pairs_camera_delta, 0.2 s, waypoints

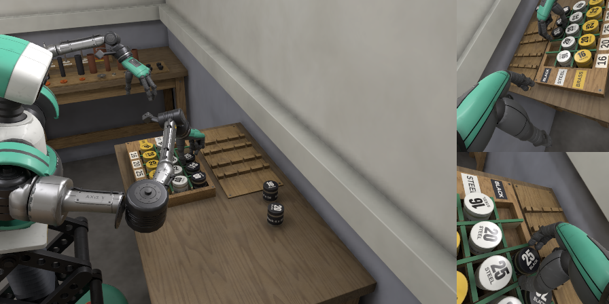R -135 14 1317, 0 84 54, 42 -49 77, 56, tips 14 11 124, 24 82 125, 6 82 125, -10 40 62, -21 40 57. L -337 -218 1473, -1 85 53, -91 -22 35, 93, tips 15 7 124, 24 -101 126, 7 -101 125, -10 -40 66, -21 -39 60. Base. Camera 1642, -1 -84 -54

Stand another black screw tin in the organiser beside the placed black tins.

R: position x=+10 y=-14 z=-19 rotation rx=+0.0 ry=+0.0 rz=+0.0 grip=+1 thumb thumb_x=+0 thumb_y=+0 thumb_z=+0 index index_x=+0 index_y=+0 index_z=+0 middle middle_x=+0 middle_y=-1 middle_z=+0 ring ring_x=+0 ring_y=+0 ring_z=+1 little little_x=+0 little_y=+0 little_z=+2 | L: position x=+0 y=+0 z=+0 thumb thumb_x=+0 thumb_y=+0 thumb_z=+0 index index_x=+0 index_y=+0 index_z=+0 middle middle_x=+0 middle_y=-1 middle_z=-1 ring ring_x=+0 ring_y=+0 ring_z=+0 little little_x=+0 little_y=+0 little_z=+0 | base forward=+0 left=+0 turn_left=+0.0
